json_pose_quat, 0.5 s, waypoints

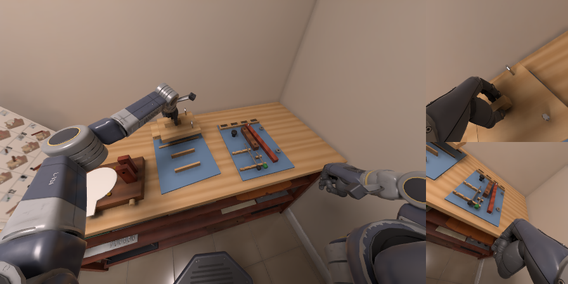R 304 -391 132, -1 0 -100, 100 1 -1, 0, tips 21 44 80, 17 48 124, 6 44 75, -10 40 66, -22 38 59. L 727 137 115, 0 0 -100, -96 -29 -1, 14, tips 16 -32 124, 24 -61 125, 6 -61 125, -10 -41 57, -22 -41 51. Base. Camera 116 -8 575, 69 -6 -72, -9 -100 0
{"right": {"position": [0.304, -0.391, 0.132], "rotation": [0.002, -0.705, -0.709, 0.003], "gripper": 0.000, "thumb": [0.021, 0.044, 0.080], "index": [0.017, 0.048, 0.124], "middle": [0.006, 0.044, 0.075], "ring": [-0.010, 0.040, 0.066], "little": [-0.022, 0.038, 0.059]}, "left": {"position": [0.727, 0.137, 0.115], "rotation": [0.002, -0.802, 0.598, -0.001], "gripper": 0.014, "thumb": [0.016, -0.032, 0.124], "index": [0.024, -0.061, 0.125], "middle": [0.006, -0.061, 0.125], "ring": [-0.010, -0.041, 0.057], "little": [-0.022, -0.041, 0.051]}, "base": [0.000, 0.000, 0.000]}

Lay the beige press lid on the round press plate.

{"right": {"rotation": [0.001, -0.705, -0.709, 0.003], "index": [0.017, 0.047, 0.125], "middle": [0.006, 0.044, 0.074], "ring": [-0.010, 0.040, 0.067]}, "left": {"position": [0.674, 0.146, 0.214], "rotation": [0.002, -0.797, 0.604, 0.003], "gripper": 0.000, "thumb": [0.018, -0.057, 0.115], "index": [0.022, -0.049, 0.120], "middle": [0.005, -0.048, 0.120], "ring": [-0.011, -0.042, 0.057], "little": [-0.021, -0.041, 0.051]}}
